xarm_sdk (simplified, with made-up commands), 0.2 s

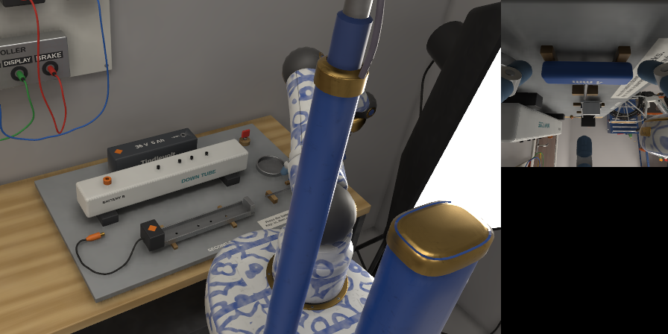R 411 -232 881, -2 67 -74, -89 33 33, 108, tips 0 -62 147, 54 31 147, -54 31 147. Base. Camera -475 548 1797, 65 -46 -61, -50 -86 11
arm.set_servo_cartesian([410.5, -231.8, 880.9, 156.0, 36.1, -125.1])
arm.set_gripper_position(648)
arm.move_thumb(0.0, -62.2, 146.7)
arm.move_index(54.2, 31.3, 146.6)
arm.move_middle(-53.5, 30.7, 146.9)
base.move(0.0, 0.0, 0.0)

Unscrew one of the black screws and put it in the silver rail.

arm.set_servo_cartesian([410.9, -241.2, 895.5, 156.0, 36.1, -125.1])
arm.set_gripper_position(646)
arm.move_thumb(0.0, -62.3, 146.7)
arm.move_index(53.5, 31.3, 146.6)
arm.move_middle(-53.9, 30.8, 146.8)
base.move(-0.1, 0.1, 0.0)
